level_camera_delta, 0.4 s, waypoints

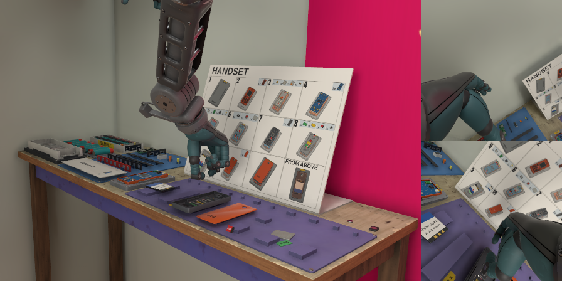R -2 249 897, 8 100 -4, 58 -2 81, 10, tips 17 29 106, 18 65 108, 6 44 74, -10 40 66. L -176 -149 1178, 0 100 0, -73 0 -69, 96, tips 15 12 123, 21 -106 124, 4 -106 125, -13 -107 122. Base. Camera 296, 0 18 98, 100 -2 0

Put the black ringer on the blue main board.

R609504372489505486499t500500500i500500500m500500500r500500500 L500500500500500500500 B500500500
